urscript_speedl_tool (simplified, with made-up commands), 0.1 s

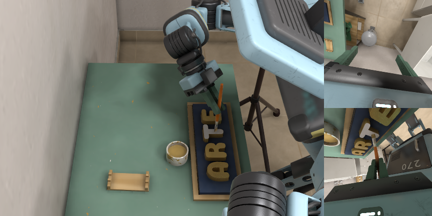R 171 886 822, 52 69 -50, 70 -1 71, 9. L 124 686 275, 0 100 0, 2 0 -100, 110. Base. Camera 1016, 1 73 68, 100 -2 0

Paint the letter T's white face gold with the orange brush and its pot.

right: speedl(in_tool([-0.001, -0.050, 0.000, 0.00, 0.00, 0.00]), a=5)
right: rq_move(255)
left: speedl(in_tool([0.000, 0.000, 0.000, 0.00, 0.00, 0.00]), a=5)
left: rq_move(0)
set_base([0.000, 0.000, 0.00])
